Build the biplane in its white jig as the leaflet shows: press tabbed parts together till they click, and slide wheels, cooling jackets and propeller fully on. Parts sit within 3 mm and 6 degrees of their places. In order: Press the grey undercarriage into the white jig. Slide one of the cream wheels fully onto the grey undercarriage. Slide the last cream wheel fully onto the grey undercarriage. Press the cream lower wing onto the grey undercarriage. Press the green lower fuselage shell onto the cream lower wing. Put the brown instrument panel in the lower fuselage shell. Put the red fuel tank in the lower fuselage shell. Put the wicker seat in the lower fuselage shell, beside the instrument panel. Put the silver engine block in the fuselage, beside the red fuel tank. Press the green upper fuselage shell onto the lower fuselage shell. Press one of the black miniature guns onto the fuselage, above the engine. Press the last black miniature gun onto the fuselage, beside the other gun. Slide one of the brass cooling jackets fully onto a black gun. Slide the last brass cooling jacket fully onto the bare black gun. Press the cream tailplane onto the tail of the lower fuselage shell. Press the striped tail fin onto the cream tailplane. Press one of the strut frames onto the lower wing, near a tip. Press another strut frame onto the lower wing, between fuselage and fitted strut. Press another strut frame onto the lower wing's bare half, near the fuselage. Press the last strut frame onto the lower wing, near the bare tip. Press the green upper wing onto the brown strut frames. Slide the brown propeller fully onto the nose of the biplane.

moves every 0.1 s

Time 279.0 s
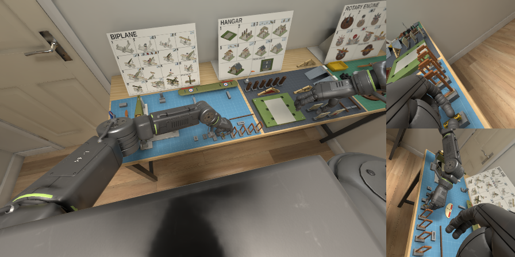C561 R593594318500600500405500530050t513508604i520570605m505570605r492534555l482533550e624538242 L534650321504599486403501477000t515470591i516454592m506463555r492467550l482467545e445589290 E488562

L499477499
L499477499
L499481499
L500488499
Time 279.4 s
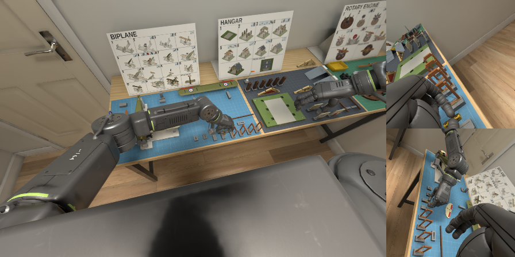C561 R593594318500600500405500530050t513508604i520570605m505570605r492534555l482533550e624538242 L533643321504599486403500477000t515470591i516454592m506463554r492466549l482466545e443586292 E488562

L500493499
hold
hold
hold
L494497497500500499500
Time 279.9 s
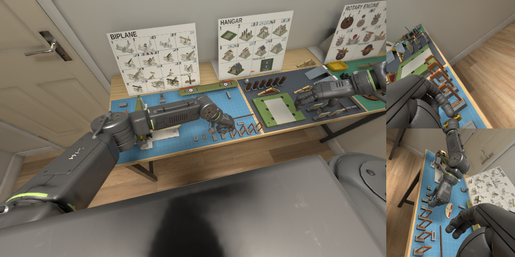C561 R593594318500600500405500530050t513508604i520570605m505570605r492534555l482533550e624538242 L534642321504599486403500478000t515470591i516454592m506463554r492466549l482466545e443586292 E488562

L487495495
L473491492501499497500e468497499
L461486489501499495500
L446481485501499493500
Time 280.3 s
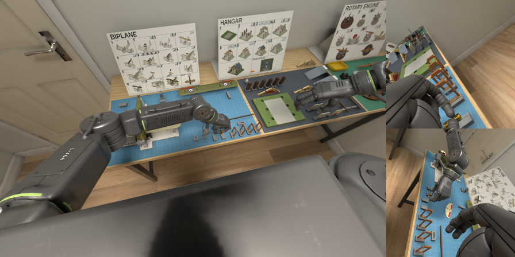C561 R593594318500600500405500530050t513508604i520570605m505570605r492534555l482533550e623538242 L527640320506599487403503477000t515470591i516454592m506463554r492466549l482466545e434585292 E488562

L436478482501499492500
L430476480501499492500
L427475479501499492500
L427474479501500492500e427485461
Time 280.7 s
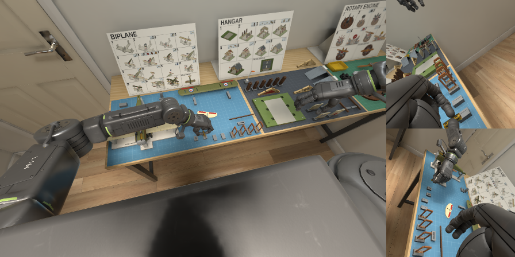C561 R593594318500600500405500530050t513508604i520570605m505570605r492534555l482533550e624538242 L507633314515598489404512475000t515470591i516454592m506463554r492466549l482466545e410584284 E488562

L427474479501500492500
L426474479501500492500
L426475479501499491500
L426475479501499491500
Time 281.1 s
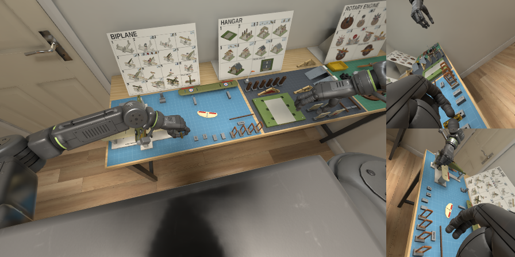C561 R594594318500600500405500530050t513508604i520570605m505570605r492534555l482533550e624538242 L484624308525597492406522475000t515470591i516454592m506463554r492466549l482466545e389578268 E488562

L426477479501499492500
L426486479501500493500
L427496479500500494500
L432507481500500495500
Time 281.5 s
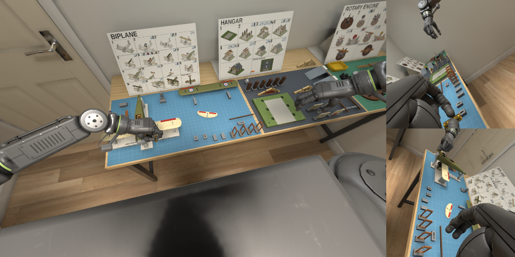C561 R594594319500600500405500530050t513508604i520570605m505570605r492534555l482533550e624538242 L464619303532595493408529474000t515470591i516454592m506463554r492466549l482466545e376572248 E488562

L440514484500500496500e486486459
L458519490e493493476
L475521496e498499490
L489516499
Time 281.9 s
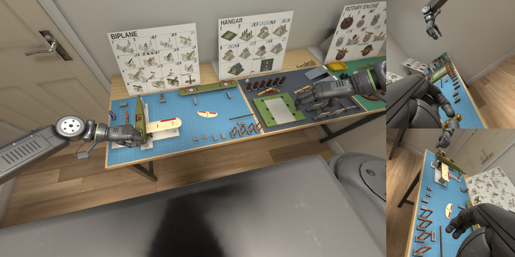C561 R594593319500600500405500530050t513508604i520570605m505570605r492534555l482533550e624538242 L446624298536593494409533474000t515470591i516454592m506463554r492466549l482466545e372569237 E488562

hold
L498503499500500500500
L499500499
hold
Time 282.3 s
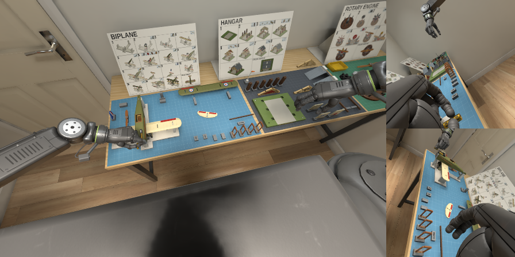C561 R594594319500600500405500530050t513508604i520570605m505570605r492534555l482533550e624538242 L445626298536593493409533474000t515470591i516454592m506463554r492466549l482466545e373570237 E488562

hold
L499499501498498500500
L499499501496496500500
L499499501496496500500
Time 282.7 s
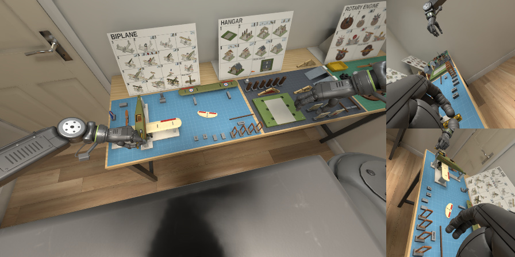C561 R594594319500600500405500530050t513508604i520570605m505570605r492534555l482533550e624538242 L444626299536593492410533471000t515470591i516454592m506463554r492466549l482466545e373570237 E488562

hold
hold
L499500499
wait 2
L499500499500500501500
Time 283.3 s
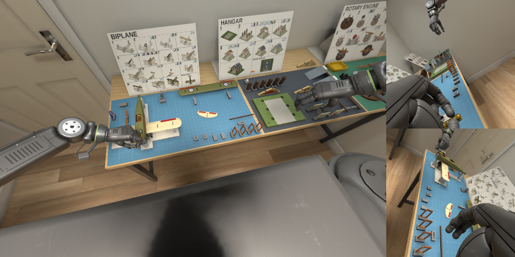C561 R594594319500600500405500530050t513508604i520570605m505570605r492534555l482533550e624538242 L444626299537593491410532469000t515470591i516454592m506463554r492466549l482466545e373570237 E488562

L499500499500500502500
hold
L500500499
L500500500
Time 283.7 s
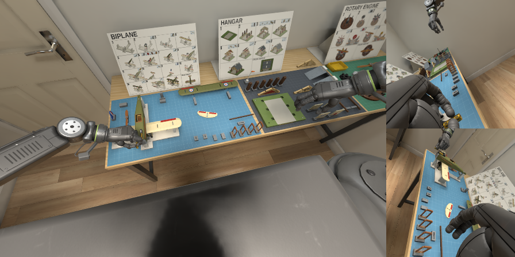C561 R594594319500600500405500530050t513508604i520570605m505570605r492534555l482533550e624538242 L444626299535593491410531469000t515470591i516454592m506463554r492466549l482466545e372569238 E488562

L499500502
L499500503
L498500503
L499500502
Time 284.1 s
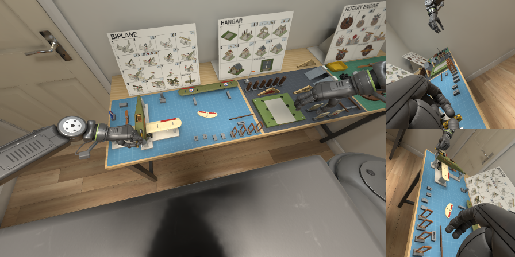C561 R594594319500600500405500530050t513508604i520570605m505570605r492534555l482533550e624538242 L444627300535593491410531469000t515470591i516454592m506463554r492466549l482466545e373570238 E488562

hold
hold
hold
hold
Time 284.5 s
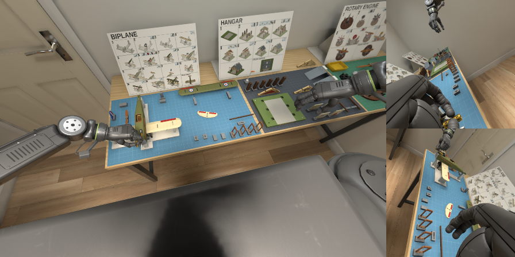C561 R594594319500600500405500530050t513508604i520570605m505570605r492534555l482533550e624538242 L444627300535593491410531469000t515470591i516454592m506463554r492466549l482466545e373570239 E488562

hold
hold
hold
hold
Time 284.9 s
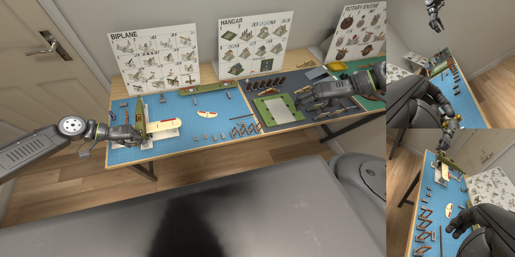C561 R594594319500600500405500530050t513508604i520570605m505570605r492534555l482533550e624538242 L444627300535593491410531469000t515470591i516454592m506463554r492466549l482466545e373570239 E488562

hold
hold
hold
hold
Lt500495496i500504498r500499499l500499499
